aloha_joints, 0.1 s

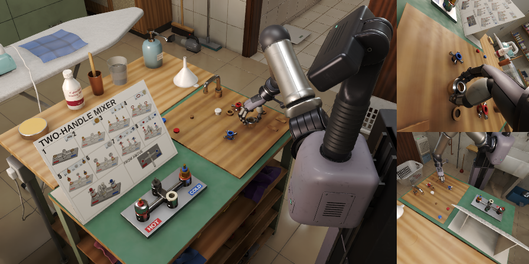R joints 147 46 -74 105 -104 61 27, 203 -509 47, 0 0 -100, 98 21 0, 37, tips 12 14 104, 20 64 105, 5 64 105, -8 34 49. Torso joints 749. Base. Camera 302 625 1000, 7 -74 -67, -100 -9 -1
[2.561, 0.803, -1.290, 1.830, -1.814, 1.060, 0.472, 0.45, 0.012, 0.014, 0.104, 0.020, 0.064, 0.105, 0.005, 0.064, 0.105, -0.008, 0.034, 0.049, 0.749, 0.000, 0.000, 0.000]

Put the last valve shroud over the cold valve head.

[2.596, 0.572, -1.308, 2.005, -1.807, 1.081, 0.531, 0.27, 0.014, 0.025, 0.103, 0.020, 0.057, 0.104, 0.005, 0.057, 0.103, -0.008, 0.035, 0.047, 0.750, 0.000, 0.000, 0.000]
